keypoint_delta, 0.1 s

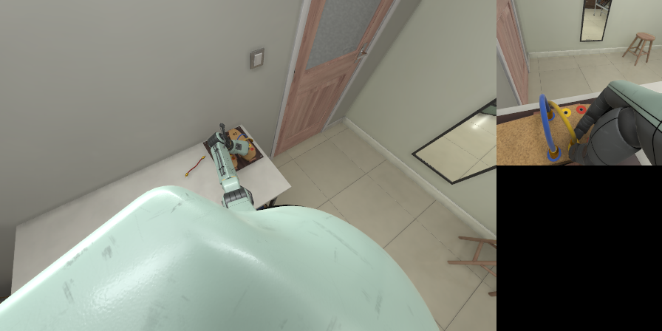R -49 845 613, -9 89 45, 99 13 -6, 0, tips 16 42 148, 22 68 150, 8 54 76, -14 52 67. Base. Head 43 60. Camera 1721, 0 87 50, 100 0 0

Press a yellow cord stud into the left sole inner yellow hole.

R500512499500500500500500500t507530488i505473488m500500501r500500500 B500500500
